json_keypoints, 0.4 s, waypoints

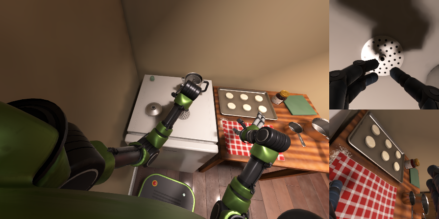R 541 -291 968, 84 -19 -51, 36 -51 78, 126, tips 0 -75 146, 12 74 147, -12 74 147. L 570 55 924, 0 0 -100, 97 23 0, 17, tips 0 18 146, 12 -17 146, -12 -16 146. Base. Camera 100 22 1577, 52 18 -83, 32 -95 0
{"right": {"points": [440.5, -268.6, 1029.0, 515.2, -253.5, 911.0, 567.4, -328.7, 1024.9], "thumb": [0.0, -74.9, 145.6], "index": [11.5, 73.7, 146.7], "middle": [-11.5, 73.7, 146.7]}, "left": {"points": [570.8, 54.7, 1043.7, 588.2, 58.9, 923.6, 552.3, 50.4, 923.8], "thumb": [0.0, 17.6, 145.5], "index": [11.5, -16.9, 146.3], "middle": [-11.5, -16.0, 146.4]}, "base": [0.0, 0.0, 0.000]}

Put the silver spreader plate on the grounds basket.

{"right": {"points": [441.3, -268.9, 1029.0, 515.5, -254.2, 910.6, 568.1, -329.2, 1024.4], "index": [11.5, 73.6, 146.8], "middle": [-11.5, 73.6, 146.8]}, "left": {"points": [569.8, 54.7, 1036.5, 587.3, 58.9, 916.4, 551.2, 50.4, 916.6], "index": [11.5, -17.0, 146.2], "middle": [-11.5, -15.4, 146.4]}, "base": [0.4, 0.2, 0.000]}
